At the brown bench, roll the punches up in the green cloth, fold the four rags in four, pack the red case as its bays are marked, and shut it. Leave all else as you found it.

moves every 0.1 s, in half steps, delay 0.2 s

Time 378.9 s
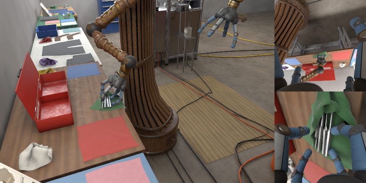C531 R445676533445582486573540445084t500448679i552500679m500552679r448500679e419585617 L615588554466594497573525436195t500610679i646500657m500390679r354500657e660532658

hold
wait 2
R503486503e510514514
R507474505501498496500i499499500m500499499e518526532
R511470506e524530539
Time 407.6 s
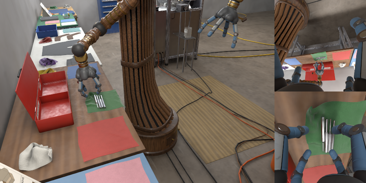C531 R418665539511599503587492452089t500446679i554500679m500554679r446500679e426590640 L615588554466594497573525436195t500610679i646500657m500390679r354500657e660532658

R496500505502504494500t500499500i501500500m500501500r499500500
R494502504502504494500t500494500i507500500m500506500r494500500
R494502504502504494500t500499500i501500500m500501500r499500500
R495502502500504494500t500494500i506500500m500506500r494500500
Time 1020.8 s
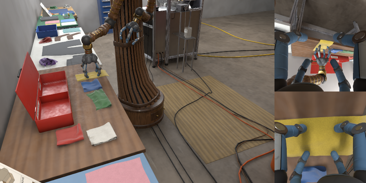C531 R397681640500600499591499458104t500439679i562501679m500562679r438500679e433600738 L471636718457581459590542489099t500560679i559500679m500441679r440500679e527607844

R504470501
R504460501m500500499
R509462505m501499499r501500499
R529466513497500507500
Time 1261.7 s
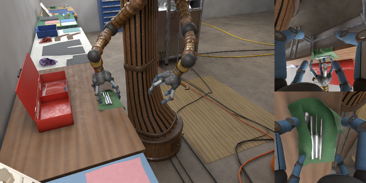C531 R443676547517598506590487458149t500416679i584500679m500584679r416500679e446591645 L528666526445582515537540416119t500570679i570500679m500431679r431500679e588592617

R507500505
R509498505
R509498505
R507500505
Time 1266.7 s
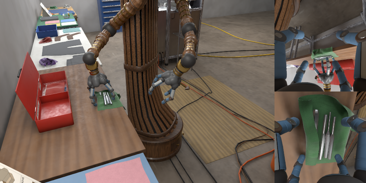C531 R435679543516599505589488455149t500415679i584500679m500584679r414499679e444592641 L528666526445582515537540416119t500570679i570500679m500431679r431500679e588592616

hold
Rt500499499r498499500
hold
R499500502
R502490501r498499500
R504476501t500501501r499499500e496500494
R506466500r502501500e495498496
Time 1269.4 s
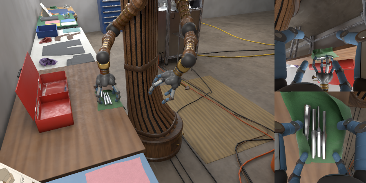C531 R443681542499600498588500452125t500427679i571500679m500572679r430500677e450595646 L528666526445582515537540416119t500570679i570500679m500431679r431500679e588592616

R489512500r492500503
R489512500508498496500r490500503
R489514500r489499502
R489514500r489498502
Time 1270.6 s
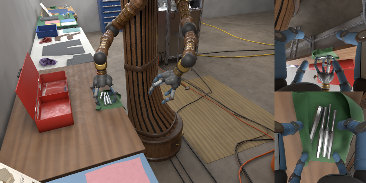C531 R438681540499600496590500456124t500428678i572500679m500572679r428502678e448594644 L528666526445582515537540416119t500570679i570500679m500431679r431500679e588592616

R490506498503498499500t500501500i498498501m500498500r496502499
R489506500t500505500i491499500m500493500r502502499
R490508498502498501500t500508499i486499499m500488499r507502499
R492506499502498501500t500508500
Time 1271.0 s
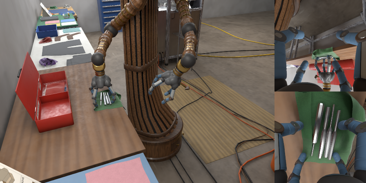C531 R436681539500600499590500457124t500428678i574501678m500572679r422498680e446593642 L528666526445582515537540416119t500570679i570500679m500431679r431500679e588592616

hold
Rt500504500i494499500m500496500
Ri496499501
hold
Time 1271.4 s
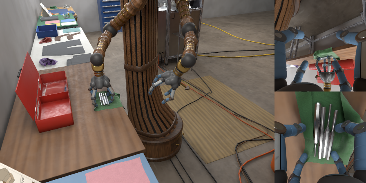C531 R435682538500600499591500458105t500437678i563501678m500562678r425501678e445593641 L528666526445582515537540416119t500570679i570500679m500431679r431500679e588592616

Rt500501501m500499501
Ri498499501r502499501
Rr502499500
hold
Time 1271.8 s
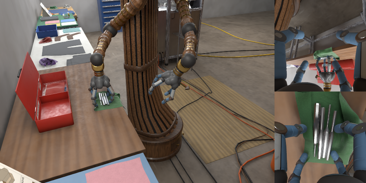C531 R435682539500600500591500458102t500439678i562501678m500560678r426501678e445593641 L528666526445582515537540416119t500570679i570500679m500431679r431500679e588592616

hold
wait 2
R499504502501500496500
R498502499504500491500
R496500499505500487500
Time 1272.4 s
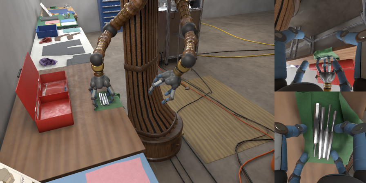C531 R435682539500600500591500458101t500439679i562501679m500560679r427500678e445593641 L528666526445582515537540416119t500570679i570500679m500431679r431500679e588592616

R496498499505500487500
R496498499505500487500
R496498499505500487500t500501500r501500501
R494498500504500491500
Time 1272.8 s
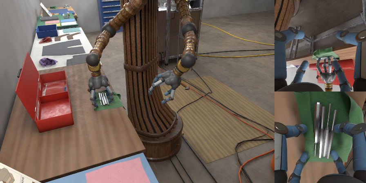C531 R434681538508600503590494458101t500440679i560501679m500560679r428500678e443593638 L528666526445582515537540416119t500570679i570500679m500431679r431500679e588592616

R492500499502500494500i499500500m500499500
R492500499504500495500
R490500498i498499500
R490502498501500496500t500501500m500499500r499498501
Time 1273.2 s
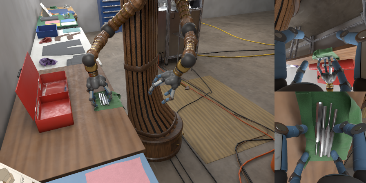C531 R433680537514599504590490458099t500441679i560501679m500560679r431502678e442592636 L528666526445582515537540416119t500570679i570500679m500431679r431500679e588592617

R488500498501500496500
R488500498i499500500m499498500
R488500498503500497500t500496500i504500500m499503500r505498500
R489500500t500490500i510500500m499510500r499497500
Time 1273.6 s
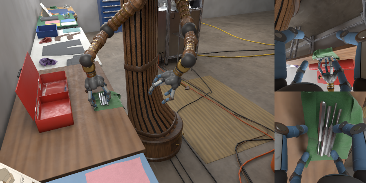C531 R431680536516599505590488458098t500442679i558500679m501559679r433502679e440592634 L528666526445582515537540416119t500570679i570500679m500431679r431500679e588592617

R489500500503502497500t500487500i513500500m500514500r493497500
R489500500t500488500i510500500m500510500r490496500
R488500498501500496500t500491500r490497500
R488502498t500493500r491497500
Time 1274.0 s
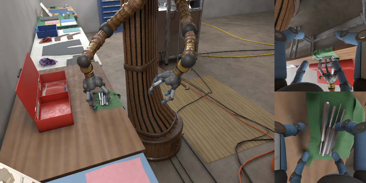C531 R429679536518598507590487458118t500432679i568500679m500569679r434501678e439591632 L528666526445582515537540416119t500570679i570500679m500431679r431500679e588592617

R490502498r492498501
R486500497
R484496496
R482494496i499500500m500499500r498499501
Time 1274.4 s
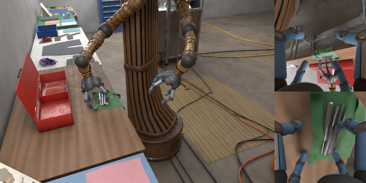C531 R427679535518598507590486458127t500425679i572500679m500572679r428500678e438591630 L528666526445582515537540416119t500570679i570500679m500431679r431500679e588592617

R482492496501500498500t500506500i493500499m500493499r509500499
R488484498501500496500t500514499i483500498m500483498r521501498
R492474499t500515499i481500497m500481497r522501497
R494468500501500498500t500501501i500500501m500500501r499501501
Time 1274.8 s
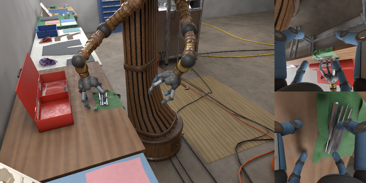C531 R423678534520598507589485458121t500427679i568500679m500568678r430499679e436590628 L528666526445582515537540416119t500570679i570500679m500431679r431500679e588592617

R496470500501500496500t500501501i504500502m500504502r496501502e495496492
R494472500i502500501m500502501r499500501
R494472498501500498500t500508499i491500499m500491499r511500499
R496482499501500498500t500502500i499500500m500499500r502500500
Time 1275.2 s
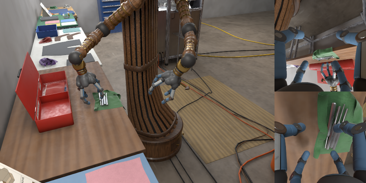C531 R422672533522597508589484458106t500435679i561500679m500561679r438500679e434588628 L528666526445582515537540416119t500570679i570500679m500431679r431500679e588592617

Rt500503500i497500500m500497500r503500500
Ri504500501m500504501r496500501
Rt500501500r497500500
hold
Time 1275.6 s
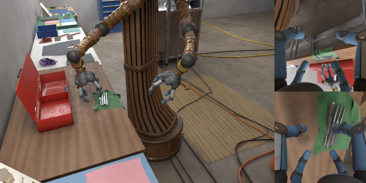C531 R421669533523597509589483458098t500441679i557500679m500558679r443500679e433587627 L528666526445582515537540416119t500570679i570500679m500431679r431500679e588592617

hold
R505498504500514504500
R509496504502528507500
R511496504501532509500
R511498504499530508500
R512498502500530506500
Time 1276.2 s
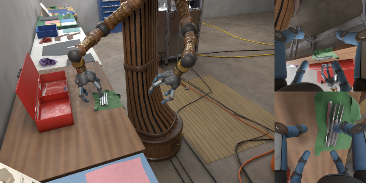C531 R422669533521598507584486448099t500441679i559500679m500559679r440500679e435588629 L528666526445582515537540416119t500570679i570500679m500431679r431500679e588592617

R509498504502532507500
R510498502501532509500
R509498504501530509500
R511496504502530507500
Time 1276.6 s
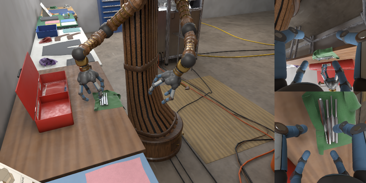C531 R424668533517599503573490432099t500441679i559500679m500559679r440500679e440592632 L528666526445582515537540416119t500570679i570500679m500431679r431500679e588592617

R511496504502530507500
R512498502501530509500
R512498502501532509500
R509498504501532509500
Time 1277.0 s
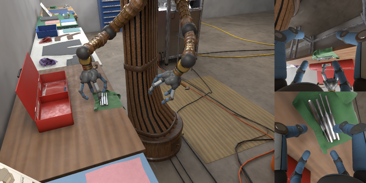C531 R426668534510599501552495415099t500441679i559500679m500559679r440500679e444596635 L528666526445582515537540416119t500570679i570500679m500431679r431500679e588592617

R509496504502530507500
R512498502502530507500
R509498504501528509500
R506498502500518504500
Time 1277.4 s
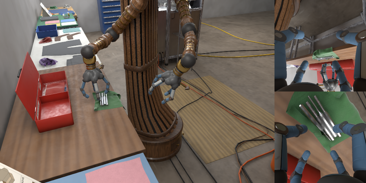C531 R428668534504600500531499405099t500441679i559500679m500559679r440500679e450600636 L528666526445582515537540416119t500570679i570500679m500431679r431500679e588592617

hold
R499498502500500500500
hold
Rt500499500i501500500r499500500
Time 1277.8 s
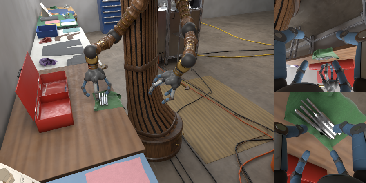C531 R429667534500600500517500401099t500441679i559500679m500559679r440500679e453603635 L528666526445582515537540416119t500570679i570500679m500431679r431500679e588592617

Rt500492502i513500502m500508502r488500502
Rt500477504i536500502m500524503r463500502
Rt500463503i559500494m500534502r435500491
Rt500464499i568500479m500540498r429500477
Rt500475496i543500483m500529496r452500478
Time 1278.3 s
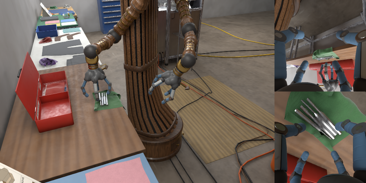C531 R429667534500600500517500402109t500435680i567500681m500564680r433500680e453603635 L528666526445582515537540416119t500570679i570500679m500431679r431500679e588592617

Rt500487497i522500487r479500486
Rt500494498i512500491r493500494
Rt500497499i509500493
R501500503t500506500m500497500
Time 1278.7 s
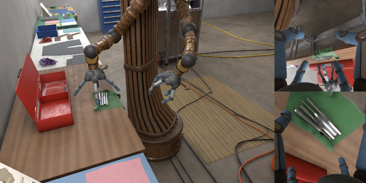C531 R429667534500600500518500402193t500394680i636500666m500607680r358500662e453603635 L528666526445582515537540416119t500570679i570500679m500431679r431500679e588592617

Rt500513500m500491500
R499500502t500512500m500488500
R499500502t500509500m500488500
R499502502t500505500m500489500
